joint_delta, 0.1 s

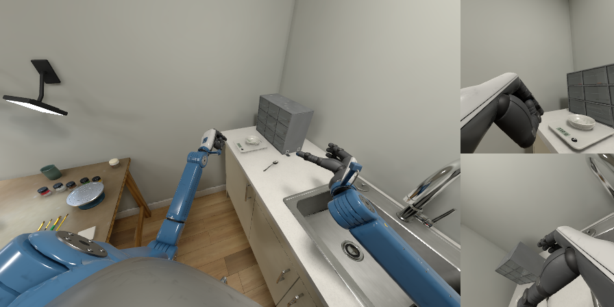R joints 35 35 -47 129 -15 -66 147, 754 -58 277, 70 71 -7, 71 -70 -4, 136, tips 21 -15 175, 30 148 177, 6 149 178, -18 150 173, -40 147 146. L joints 15 14 12 101 19 -28 27, 887 443 126, 83 -24 -50, -54 -51 -67, 0, tips 29 -63 114, 24 -68 177, 9 -62 106, -14 -57 94, -31 -55 84. Torso joints 424. Camera 136 39 643, 72 35 -59, 43 -90 0

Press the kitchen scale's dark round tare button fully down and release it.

R500501500501500501500500 L538484475455458511478500t501500500i500500500m500500501r500500500l500500500
